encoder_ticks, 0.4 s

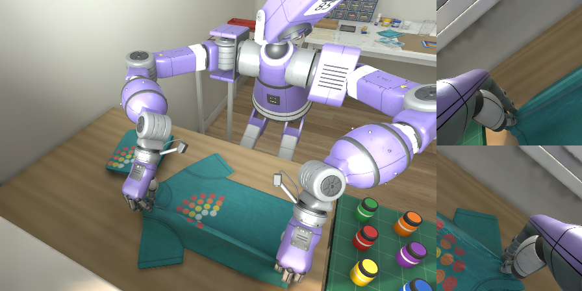R joints 129 42 -97 92 -119 63 -121, 654 -165 834, 0 0 -100, 100 0 0, 1, tips 15 35 125, 21 51 126, 2 51 126, -13 47 122. L joints -37 136 62 93 70 -51 60, 651 207 833, -1 0 -100, -100 -1 1, 0, tips 14 -39 125, 21 -51 126, 4 -50 125, -12 -47 122. Torso joints 277. Base. Camera 913 176 1404, -66 -33 -67, -44 90 -1
3513,2526,942,3095,697,2763,667,1,15,35,125,21,51,126,2,51,126,-13,47,122,1627,3593,2750,3101,2840,1472,2729,0,14,-39,125,21,-51,126,4,-50,125,-12,-47,122,277,0,0,2048

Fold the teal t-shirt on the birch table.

3543,2558,955,3165,711,2808,685,0,20,74,106,18,29,115,5,39,120,-12,47,121,1674,3560,2751,3169,2849,1433,2742,0,19,-75,106,19,-31,115,5,-41,120,-12,-47,122,277,0,0,2048
